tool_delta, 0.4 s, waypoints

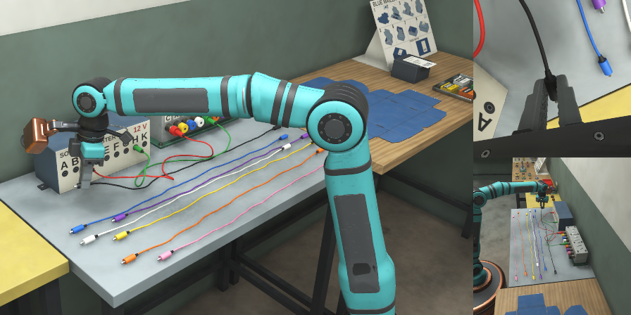R -321 783 1234, -16 98 -8, 42 0 -91, 12. Camera 865, 3 49 87, 100 -6 0

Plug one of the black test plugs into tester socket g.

R571453471510500556488
